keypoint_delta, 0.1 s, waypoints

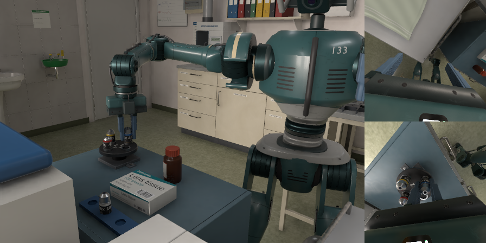R -163 310 857, 0 100 -1, 93 1 37, 23. L 341 97 449, 0 100 0, -92 0 38, 110. Base. Camera 381, 0 30 96, 100 0 0

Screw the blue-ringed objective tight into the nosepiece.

R500500501490499495509500502 L500500500 B500500500
